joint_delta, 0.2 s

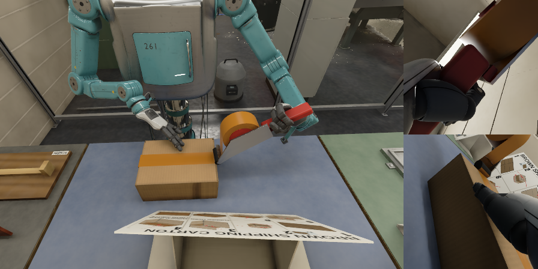R joints 10 27 -53 125 2 -56 12, 341 -18 67, 28 8 -96, 62 75 25, 29, tips 55 104 75, 26 143 98, 5 152 103. L joints 3 39 0 83 -8 64 -4, 489 338 265, 94 -24 23, 33 72 -61, 0, tips 38 -72 97, 20 -36 77, 5 -37 76. Torso joints 380. Base. Camera 839 126 616, -70 0 -71, 2 100 -2

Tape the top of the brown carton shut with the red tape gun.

R513494492488513471491497t500500500i505495504m501499501 L515499482489484505496500t496486487i500502494m500500492 B500500500
